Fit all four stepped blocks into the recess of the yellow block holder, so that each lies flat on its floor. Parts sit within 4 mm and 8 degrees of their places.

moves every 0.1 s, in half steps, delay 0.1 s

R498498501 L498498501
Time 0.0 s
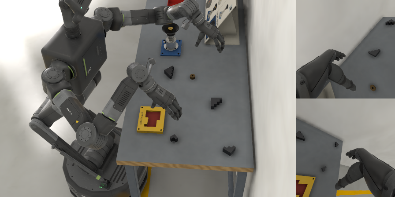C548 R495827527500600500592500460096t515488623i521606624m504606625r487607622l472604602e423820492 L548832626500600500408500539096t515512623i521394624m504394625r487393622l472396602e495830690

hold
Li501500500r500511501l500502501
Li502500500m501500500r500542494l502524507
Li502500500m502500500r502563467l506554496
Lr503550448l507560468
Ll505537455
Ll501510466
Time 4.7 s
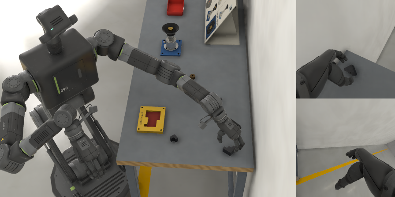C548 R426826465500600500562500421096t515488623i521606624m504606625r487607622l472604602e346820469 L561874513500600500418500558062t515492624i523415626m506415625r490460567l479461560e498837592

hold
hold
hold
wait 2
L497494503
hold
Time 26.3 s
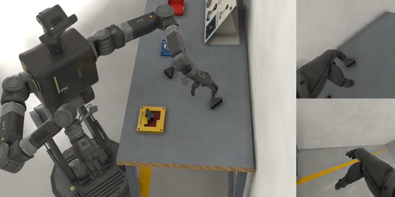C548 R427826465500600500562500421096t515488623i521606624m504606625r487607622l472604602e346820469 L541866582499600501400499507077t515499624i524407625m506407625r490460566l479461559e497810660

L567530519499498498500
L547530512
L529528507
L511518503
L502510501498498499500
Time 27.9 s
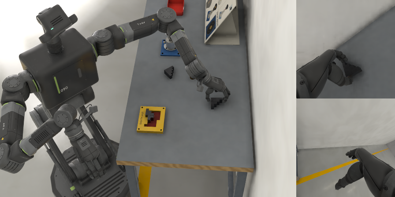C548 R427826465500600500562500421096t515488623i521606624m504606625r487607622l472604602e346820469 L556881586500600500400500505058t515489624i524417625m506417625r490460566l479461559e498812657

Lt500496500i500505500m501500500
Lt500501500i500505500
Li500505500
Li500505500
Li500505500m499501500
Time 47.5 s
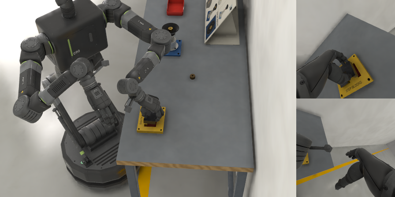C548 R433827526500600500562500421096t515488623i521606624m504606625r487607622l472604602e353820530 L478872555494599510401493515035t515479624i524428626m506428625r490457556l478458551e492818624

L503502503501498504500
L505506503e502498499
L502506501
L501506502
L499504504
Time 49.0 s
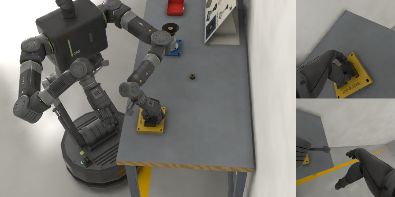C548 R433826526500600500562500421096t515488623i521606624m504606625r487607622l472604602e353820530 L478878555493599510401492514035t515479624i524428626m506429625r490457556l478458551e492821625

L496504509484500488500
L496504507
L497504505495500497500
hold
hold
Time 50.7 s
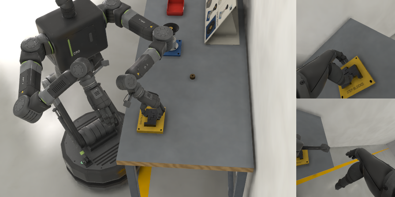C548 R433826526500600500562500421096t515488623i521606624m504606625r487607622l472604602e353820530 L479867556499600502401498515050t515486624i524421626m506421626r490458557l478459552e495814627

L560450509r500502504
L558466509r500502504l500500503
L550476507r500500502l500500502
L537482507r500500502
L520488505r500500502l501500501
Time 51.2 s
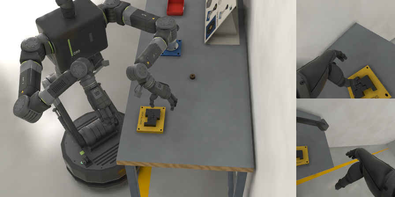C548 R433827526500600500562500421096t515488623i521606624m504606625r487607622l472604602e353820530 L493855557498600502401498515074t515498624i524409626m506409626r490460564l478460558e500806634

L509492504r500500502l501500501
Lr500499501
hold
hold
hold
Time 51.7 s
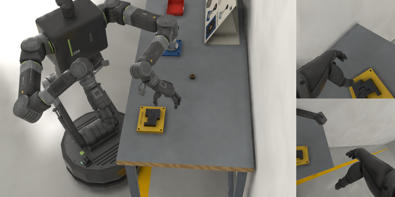C548 R433826526500600500562500421096t515488623i521606624m504606625r487607622l472604602e353820530 L495854558499600502401498515074t515498624i524409626m506408626r490460566l479460559e500806634

hold
hold
hold
hold
hold
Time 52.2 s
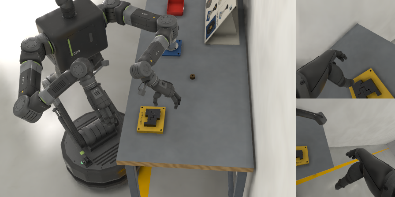C548 R433826526500600500562500421096t515488623i521606624m504606625r487607622l472604602e353820530 L495854558499600502401498515074t515498624i524409626m506408626r490460566l479460559e500806634

done
